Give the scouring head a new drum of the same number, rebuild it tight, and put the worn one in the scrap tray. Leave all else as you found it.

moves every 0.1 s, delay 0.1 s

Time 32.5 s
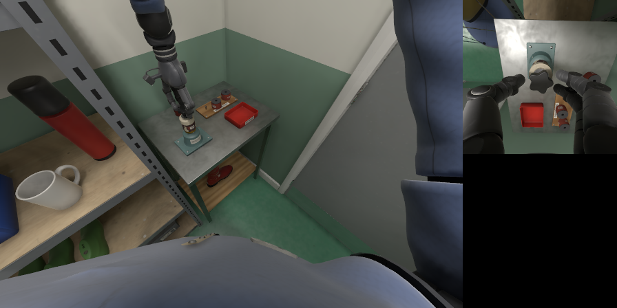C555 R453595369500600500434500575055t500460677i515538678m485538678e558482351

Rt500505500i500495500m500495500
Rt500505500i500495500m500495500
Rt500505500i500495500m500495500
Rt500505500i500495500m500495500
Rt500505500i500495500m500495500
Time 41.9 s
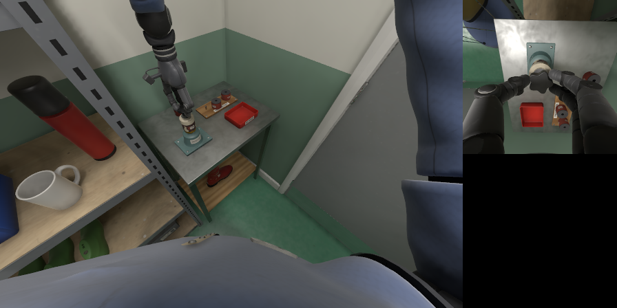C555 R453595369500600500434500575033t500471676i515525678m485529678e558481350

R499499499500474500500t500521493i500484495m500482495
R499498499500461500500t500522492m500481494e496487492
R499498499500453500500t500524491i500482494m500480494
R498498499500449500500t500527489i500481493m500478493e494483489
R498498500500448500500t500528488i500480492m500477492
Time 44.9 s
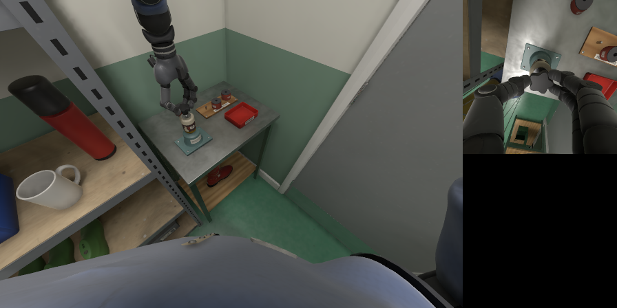C555 R453593370500600500551500586032t500472676i515525678m485528678e535445317

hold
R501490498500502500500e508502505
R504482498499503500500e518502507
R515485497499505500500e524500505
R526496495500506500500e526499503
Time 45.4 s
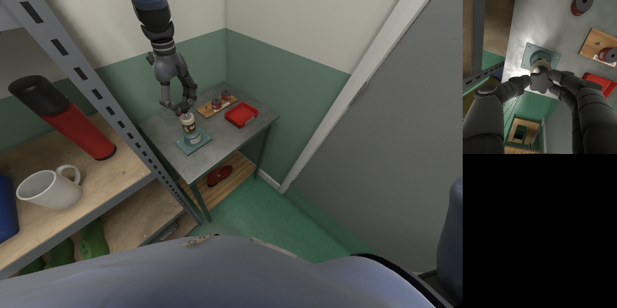C555 R455589370500600500552500585032t500472676i515525678m485528678e541444318

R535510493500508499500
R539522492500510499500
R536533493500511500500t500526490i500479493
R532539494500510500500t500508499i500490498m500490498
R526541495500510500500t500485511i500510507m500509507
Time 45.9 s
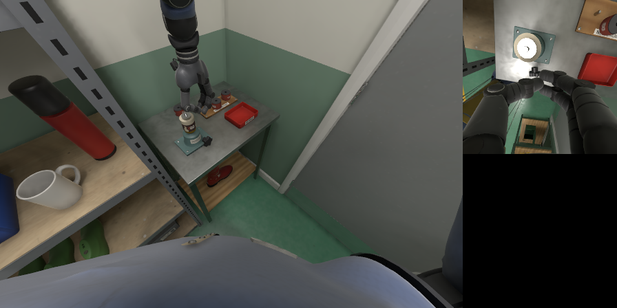C555 R473599367499600500566500575000t500496667i515507672m485508671e555448325

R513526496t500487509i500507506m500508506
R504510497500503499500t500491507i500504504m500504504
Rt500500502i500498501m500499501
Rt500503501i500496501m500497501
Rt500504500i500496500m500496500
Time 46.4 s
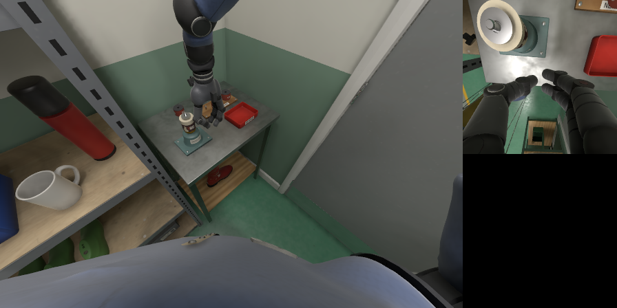C555 R478609366500600500571500570004t500486676i515512678m485513678e557452328

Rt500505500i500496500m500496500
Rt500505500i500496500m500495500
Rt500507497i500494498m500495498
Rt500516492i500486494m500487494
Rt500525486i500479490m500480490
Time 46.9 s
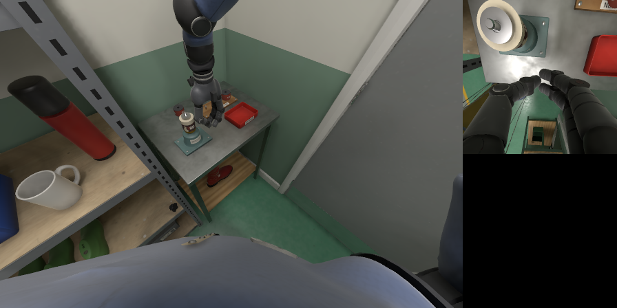C555 R478609366500600500571500570000t500493676i515506678m485507677e557452328

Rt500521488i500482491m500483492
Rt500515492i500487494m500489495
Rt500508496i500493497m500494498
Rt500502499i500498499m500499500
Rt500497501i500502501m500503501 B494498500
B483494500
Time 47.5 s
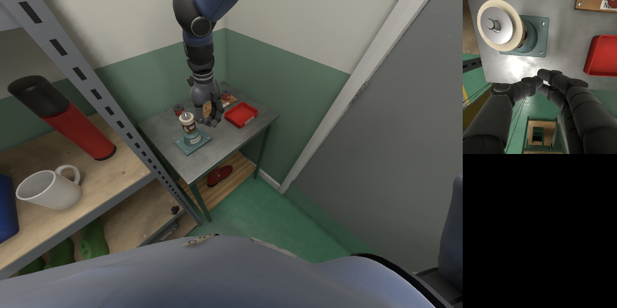C555 R478609366500600500571500570000t500494675i515505677m485505677e557452327

Rt500498500 B470490500
B459486500
B450482500
B444480501
B439479501
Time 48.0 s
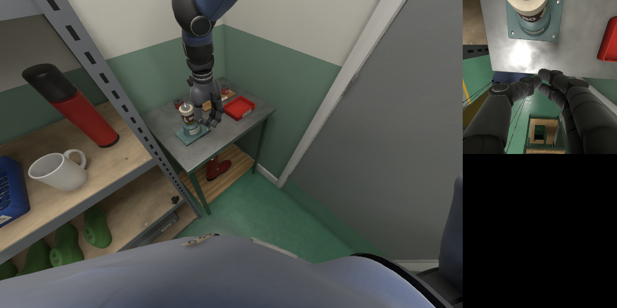C555 R478608365500600500571500570000t500492675i515506678m485507677e558451324

Rt500501500m500499500 B440479500
Ri500499500 B442480500
B449482500
B457485500
Rt500501500m500499500 B469489500
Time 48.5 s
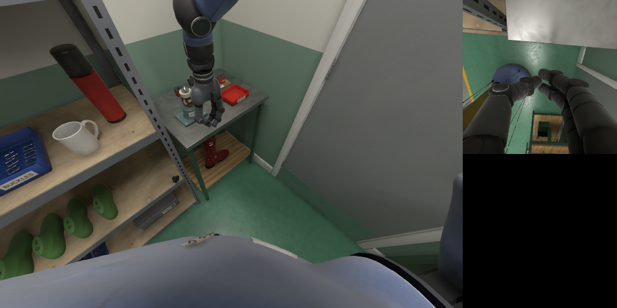C555 R478608366500600500571500570000t500492675i515505678m485507677e557452327

B482494500
B492499500
Ri500499499 B493505502
B486510505
B477516508
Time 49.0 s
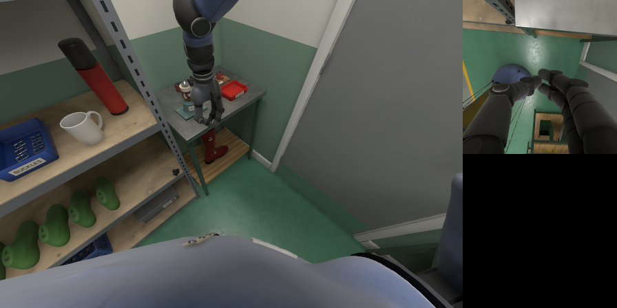C555 R477609366500600499571501570000t500492675i515505678m485507678e555452327

Rt500501500 B469522510
B462527512
B455531514
B450534516
B445537517
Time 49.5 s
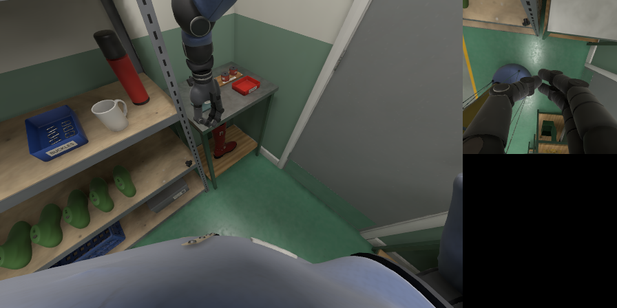C555 R478609365500600500571500570000t500493676i515506677m485507678e553452325

B442539518
B441541518
B441540518
B442539518
B444538518
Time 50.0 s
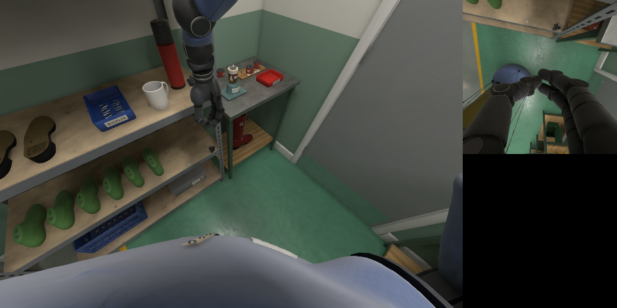C555 R478609366500600500571500570000t500493676i515506677m485507678e554452326

B449536516
B454532514
B459528513
B466523511
B475517508
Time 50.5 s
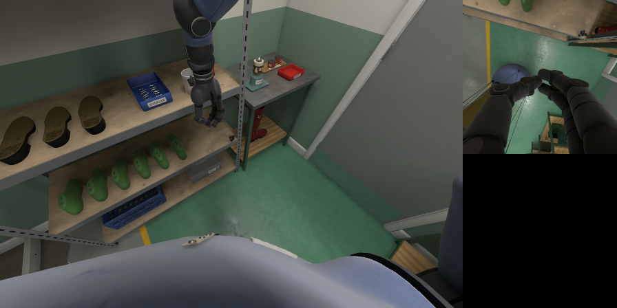C555 R478609366500600500571500570000t500493676i515506677m485507678e556452328

B482512506
B491506503
hold
hold
hold
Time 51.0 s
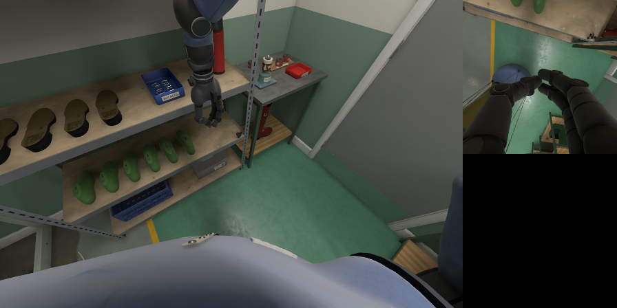C555 R478609366500600500571500570000t500493676i515506677m485507678e557452329

hold
hold
hold
hold
R501512499502504499500
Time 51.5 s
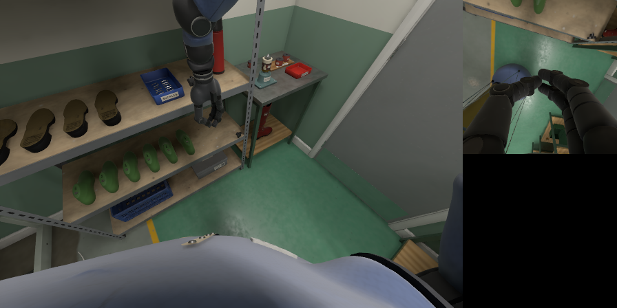C555 R478609366500600500571500570000t500493676i515506677m485507678e557452328

R503526499504509497500t500497500i500503500m500503500
R505539500506513496500t500485501i500515501m500514501
R507545502508516495500t500481501i500525501m500520501e475524520
R510549504509517495500t500476501i500523501m500524501e473528522
R511549507509517496500i500517500m500517500e473530522
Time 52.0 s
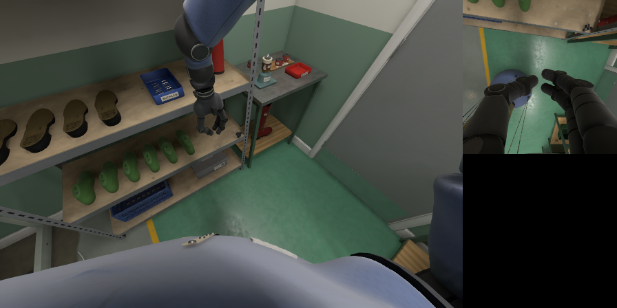C555 R481626367507599508584490554020t500478677i515522678m485521678e547462337

R512547510510517497500e475532522
R514547512510517497500e474535521
R514546514510517497500e476538521
R514544516511516498500e478539520
R515543518512516498500
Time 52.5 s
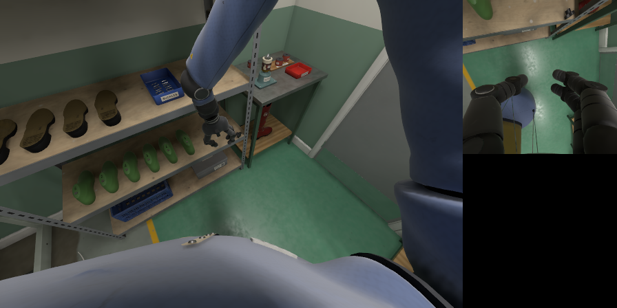C555 R489651374516597520595479523046t500465677i515534678m485534678e535480347

R515542520512516498500
R515541523512516499500
R515540525512516500500
R515538527512515500500e505555523
R514537528512515500500e523568528
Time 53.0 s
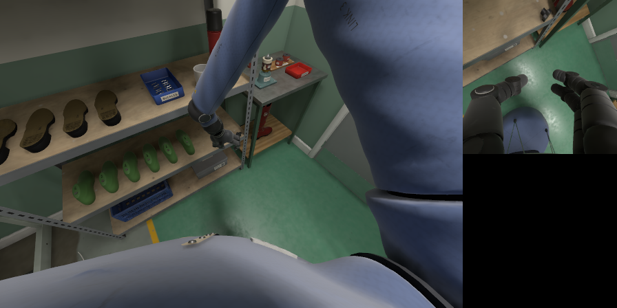C555 R497673386526591532597476490046t500465677i515534678m485534678e529503357

R514535530513514500500e535576528
R513534532513514501500e536578523
R512532534514514501500e534578517
R511530537514514501500e531577511
R509528539514513502500
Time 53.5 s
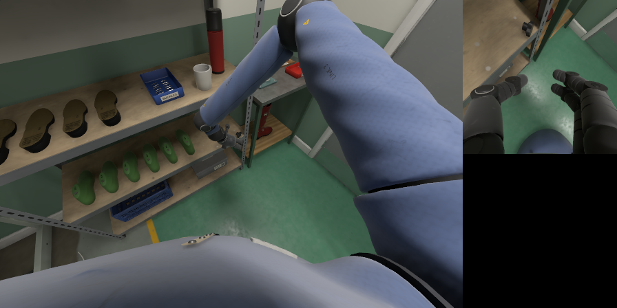C555 R504691403534584543591483461046t500465677i515534678m485534678e546542368

R507524539514512502500
R503518537513511502500e491535499
R500513534512510502500e490533498
R499510534509507502500e499534498
R497508534506504501500e503531498
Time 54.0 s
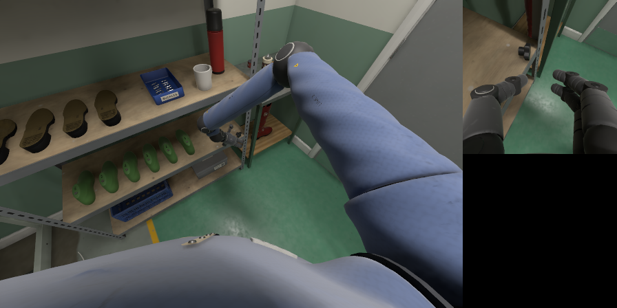C555 R506702422541575552580497441046t500465677i515534678m485534678e544561368

R497504531e501523498
R495501526502500500500e499518498
R495499518e504514499
R497496515e506512499
R499494510e506507499
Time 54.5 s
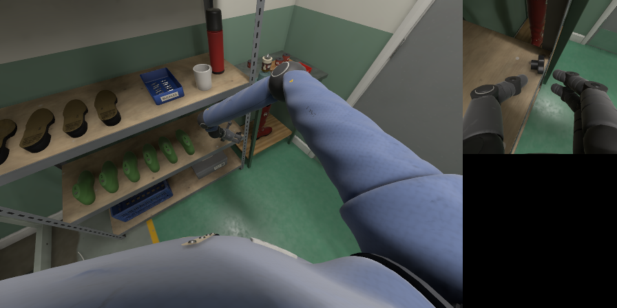C555 R504705435542574553579499439046t500465677i515534678m485534678e545570367

Re503502500
hold
hold
R505497507
R509500513
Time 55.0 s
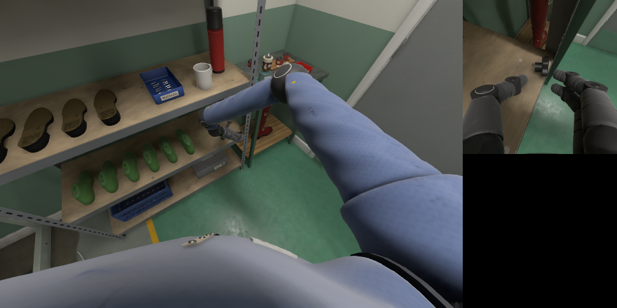C555 R504705435542574553579499439046t500465677i515534678m485534678e547570366

R514504516
R512507514e510515498
R510508512e511517498
R508506510e511515498
R505504506e506510499
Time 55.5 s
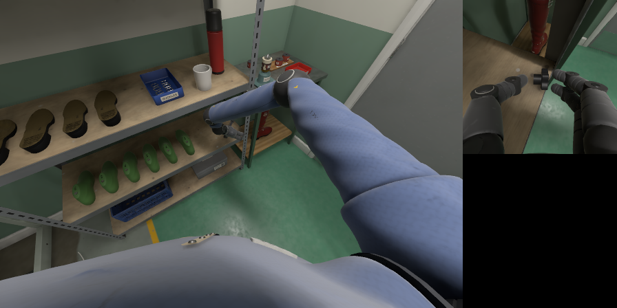C555 R509709444542573553579499439046t500465677i515534678m485534678e551576366

R502500503e503505499
hold
hold
hold
hold
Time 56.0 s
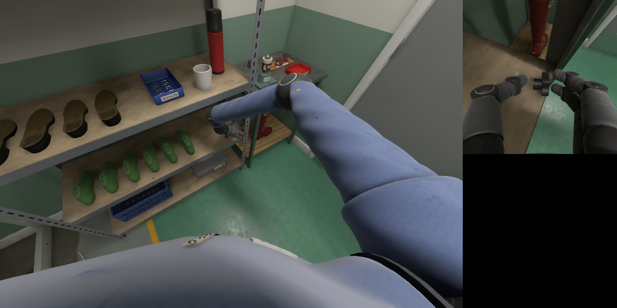C555 R511710445542573554579500439046t500465677i515534678m485534678e552577366

hold
hold
R500498500
hold
R500498500
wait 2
R499500498
R498501496
R498502495
hold
R499500498
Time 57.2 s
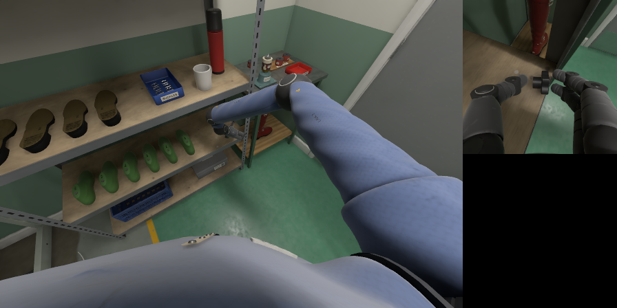C555 R510711444542573554579500439046t500465677i515534678m485534678e551577366

hold
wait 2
Rt500506500i500495500m500494500
hold
Ri500495500
Rt500506500i500495500m500494500
